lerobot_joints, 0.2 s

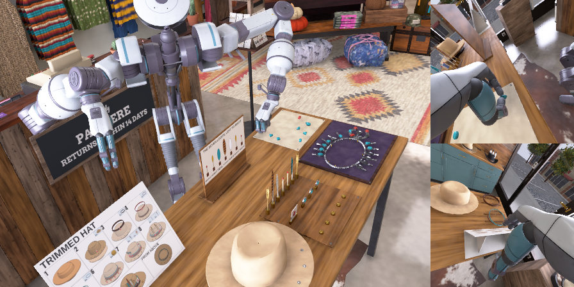R joints 96 59 -46 110 -115 94 -140, 720 -325 388, 0 0 -100, 100 0 0, 119, tips 21 -14 152, 30 130 154, 6 130 155. L joints 95 115 -113 141 82 -29 -32, 283 391 22, -2 3 -100, -65 76 4, 0, tips 24 -43 133, 27 -70 135, 9 -54 86. Torso joints 480. Base. Camera 1797 -196 1067, -81 17 -56, 27 96 -10
{"right_j1.pos": 95.8, "right_j2.pos": 58.6, "right_j3.pos": -45.7, "right_j4.pos": 110.3, "right_j5.pos": -115.3, "right_j6.pos": 93.8, "right_j7.pos": -139.8, "right_grip.pos": 100, "right_thumb_x.pos": 21.3, "right_thumb_y.pos": -13.6, "right_thumb_z.pos": 151.9, "right_index_x.pos": 29.9, "right_index_y.pos": 129.6, "right_index_z.pos": 153.6, "right_middle_x.pos": 5.7, "right_middle_y.pos": 130.3, "right_middle_z.pos": 154.5, "left_j1.pos": 95.5, "left_j2.pos": 114.8, "left_j3.pos": -112.9, "left_j4.pos": 141.3, "left_j5.pos": 82.1, "left_j6.pos": -28.6, "left_j7.pos": -31.8, "left_grip.pos": 0, "left_thumb_x.pos": 23.7, "left_thumb_y.pos": -42.9, "left_thumb_z.pos": 133.3, "left_index_x.pos": 27.2, "left_index_y.pos": -69.7, "left_index_z.pos": 135.5, "left_middle_x.pos": 8.9, "left_middle_y.pos": -53.9, "left_middle_z.pos": 85.8, "t1.pos": 479.6, "forward.pos": 0.0, "left.pos": 0.0, "turn_left.pos": 0.0}

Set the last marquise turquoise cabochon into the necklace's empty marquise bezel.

{"right_j1.pos": 95.9, "right_j2.pos": 58.4, "right_j3.pos": -45.8, "right_j4.pos": 110.1, "right_j5.pos": -115.4, "right_j6.pos": 93.9, "right_j7.pos": -139.8, "right_grip.pos": 100, "right_thumb_x.pos": 21.2, "right_thumb_y.pos": -13.5, "right_thumb_z.pos": 151.9, "right_index_x.pos": 30.0, "right_index_y.pos": 129.5, "right_index_z.pos": 153.6, "right_middle_x.pos": 5.7, "right_middle_y.pos": 130.2, "right_middle_z.pos": 154.5, "left_j1.pos": 96.8, "left_j2.pos": 114.2, "left_j3.pos": -108.0, "left_j4.pos": 137.2, "left_j5.pos": 92.1, "left_j6.pos": -32.6, "left_j7.pos": -37.8, "left_grip.pos": 0, "left_thumb_x.pos": 24.0, "left_thumb_y.pos": -45.8, "left_thumb_z.pos": 132.1, "left_index_x.pos": 27.3, "left_index_y.pos": -67.2, "left_index_z.pos": 134.3, "left_middle_x.pos": 9.0, "left_middle_y.pos": -53.9, "left_middle_z.pos": 84.8, "t1.pos": 479.4, "forward.pos": 0.0, "left.pos": -0.1, "turn_left.pos": 0.0}
